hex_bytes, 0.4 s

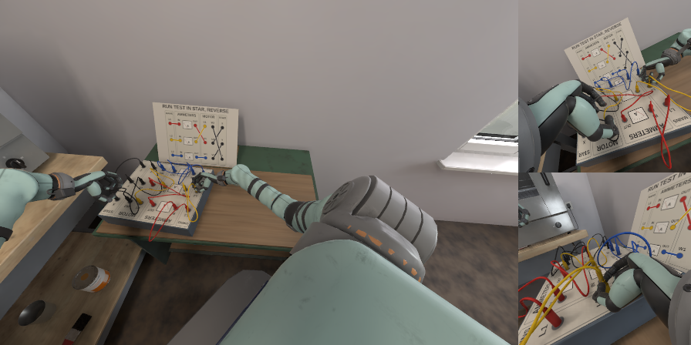R -238 592 414, -69 44 -57, -66 -6 75, 0, tips 17 30 89, 16 45 91, 5 38 53. L -403 459 299, 38 93 1, 4 0 -100, 11, tips 14 -22 90, 14 -57 92, 6 -36 62. Base. Head -46 46. Camera 697, 4 75 66, 100 -5 0

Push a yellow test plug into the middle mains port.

8148077F3800800800FED8008008008008008008008008007FC7FC802800800800DC0800800800800800800800800800800800800800800
